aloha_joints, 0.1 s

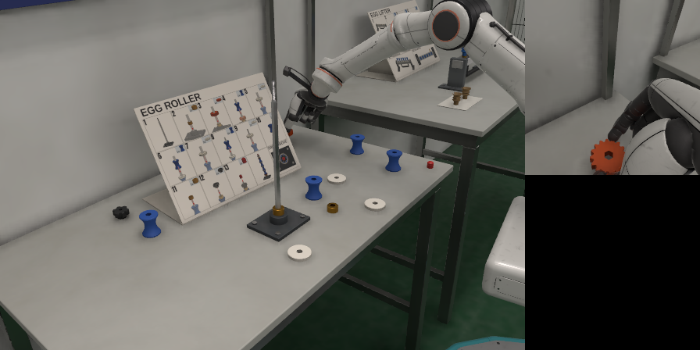R joints 18 52 69 -40 18 82, 894 -267 51, 46 21 -86, 44 -90 1, 28, tips 22 31 176, 22 100 178, 9 61 96, -14 57 86, -30 57 78. Torso joints 405. Base. Camera 99 982 617, 52 -73 -44, -83 -56 -5
[0.316, 0.903, 1.207, -0.700, 0.320, 1.435, 0.21, 0.022, 0.031, 0.176, 0.022, 0.100, 0.178, 0.009, 0.061, 0.096, -0.014, 0.057, 0.086, -0.030, 0.057, 0.078, 0.405, 0.000, 0.000, 0.000]

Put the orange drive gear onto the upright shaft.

[0.287, 0.757, 1.368, -0.862, 0.353, 1.627, 0.10, 0.022, 0.049, 0.173, 0.024, 0.082, 0.174, 0.009, 0.061, 0.092, -0.014, 0.058, 0.082, -0.030, 0.058, 0.075, 0.405, 0.000, 0.000, 0.000]
